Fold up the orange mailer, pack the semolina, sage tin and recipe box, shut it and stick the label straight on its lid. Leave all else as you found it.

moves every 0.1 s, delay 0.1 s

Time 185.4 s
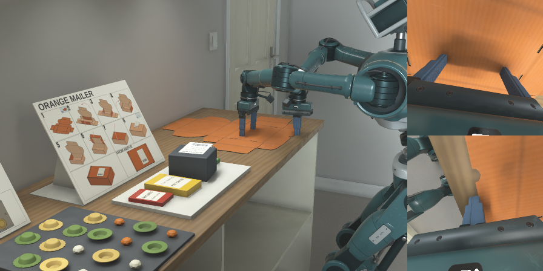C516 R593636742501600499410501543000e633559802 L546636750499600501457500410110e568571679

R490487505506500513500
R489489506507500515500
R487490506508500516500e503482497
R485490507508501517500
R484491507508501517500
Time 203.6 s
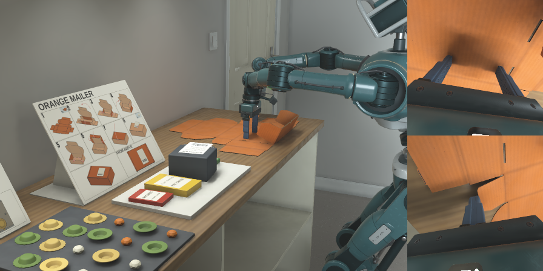C516 R556629798490597479458476412000e636571807 L547636738500600500460500409090e563568666

R491496485485499507500
R491498483488499506500
R492500486493500503500
R492496487498500501500
R491494484503500498500
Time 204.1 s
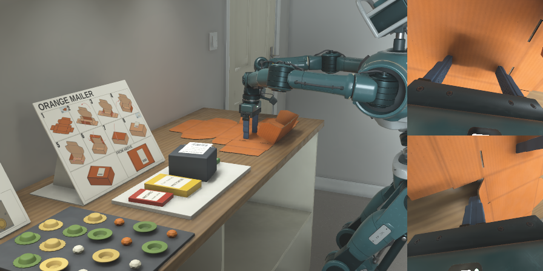C516 R553626792480589458462454420000e638574809 L547636738500600500460500408090e563568666

R489494480506500497500
R487497477507500496500
R486502476508500496500e480490481
R486509475507500496500e480493479
R488514478506500497500
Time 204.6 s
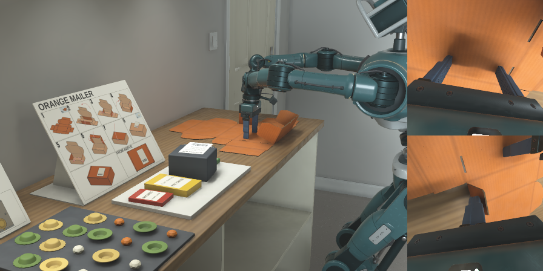C516 R547625779486594469460466415000e629570799 L547636738500600500460500408090e563568666

R490519482506500497500
R492521487505500498500
R494523491
R502512492500500500530 L498503495500500499460
R514495490 L494486488500500499460
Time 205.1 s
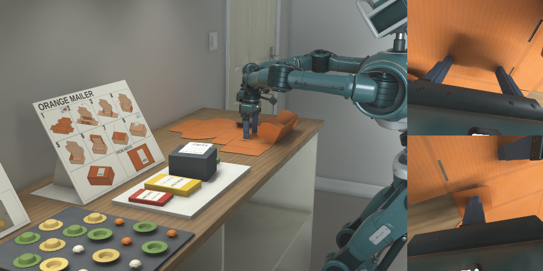C516 R543634771489597477459474412000e624572794 L547636738500600500460500409090e563568666

R521487487502500499540 L487474477500500500460
R519488484505500497540 L483473468501501500460
R515496482507500496539 L478485462500501500460
R513500481507500496500 L474495461500500500460
R513501482508500496500 L471500463500500500460
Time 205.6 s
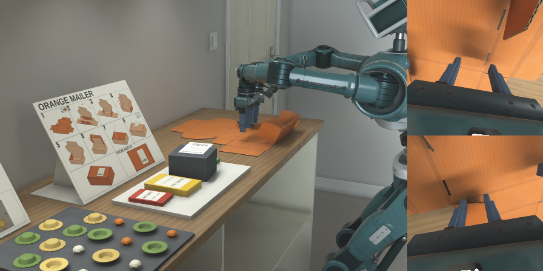C516 R552630764491598483458481411039e627567797 L540627725500600500459500409053e561563654

R514504482508500496500 L467500466500501500460e498500480
R513507482508500496500 L462500469499501500466e499501488
R513510484507500495500 L460500474e500503494
R510511489506500496500 L469501482e499504501
R505512494 L484501492
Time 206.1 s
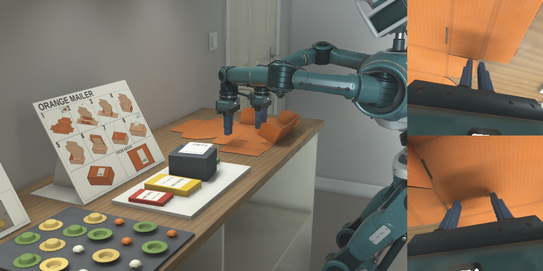C516 R559633755499600497457497410060e624563793 L522627707500600500458500409008e561564644

R502513498
R500513500 L500500501
R500513501
hold
hold
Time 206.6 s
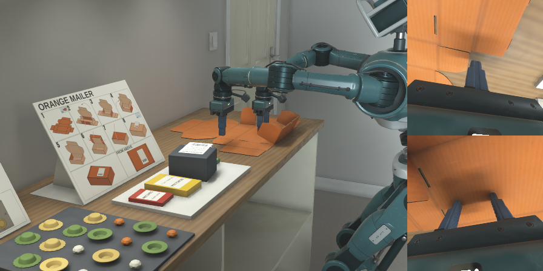C516 R560636753499600500457499410059e623564791 L518627705500600500458500409000e561565644

hold
hold
L498502501
L497502501
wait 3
L491515504499501500500
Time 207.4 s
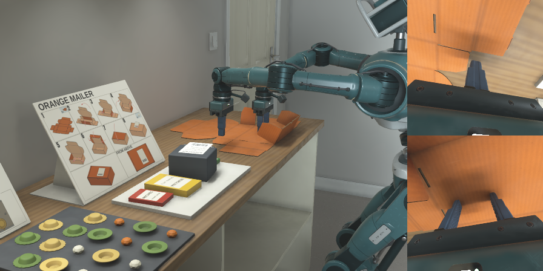C516 R560636753499600500457499410059e623564791 L518627705500600500458500409000e560565644

L485528506
L488526505499501500500
L495515502
L498510501
L499511500
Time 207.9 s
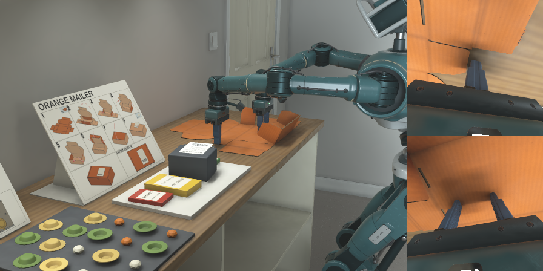C516 R560636753499600500457499410059e623564791 L514636707499600499457499410000e560571650

L500507502
L501506504
L502506507
L503505508
R500513500 L503498509502500499500
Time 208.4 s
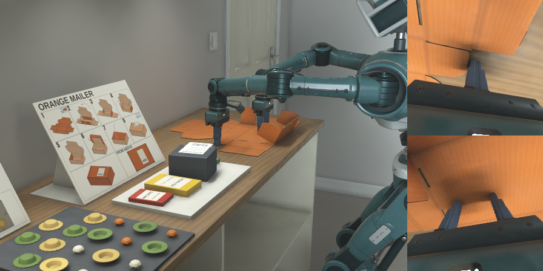C516 R560636753499600500457500410059e623564791 L514637707499600498457498410000e560571650

L502491507504500497500
L501487506508500496500
L502488507512500494500
L503490509514500493500
L503491510515501492500
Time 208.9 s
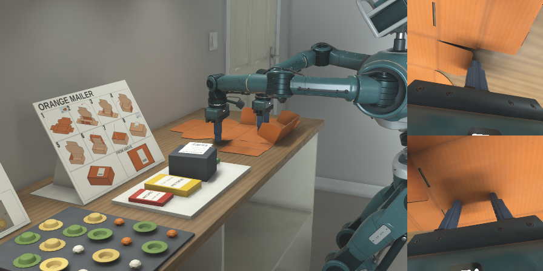C516 R560636753499600500457500410059e623564792 L515632709504600508457509410000e560570647

L504492512516501492500
L505494513516500492500
L506496514515500492500
L507498516513501493500
L505498514509500495500
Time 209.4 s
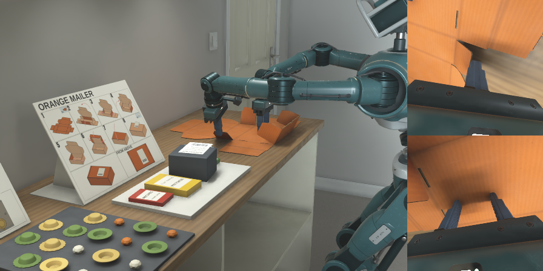C516 R560636753499600500457499410059e623564791 L517627714518591537460541418000e560575641

L505496513
L506495515499500500500
L508494519496500502500
L510496522493500503500
L511500525492500504500
